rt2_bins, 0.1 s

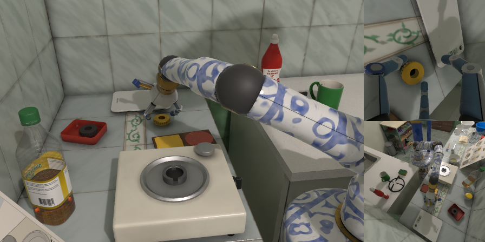R 743 141 28, 60 -15 -79, 16 -94 30, 80, tips 0 -48 147, 41 24 147, -41 24 147. Camera -135 630 552, 72 -48 -50, -56 -83 -1

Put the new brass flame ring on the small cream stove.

0 129 127 125 128 128 128 132 128 132 128 124 126 128 132 126 128
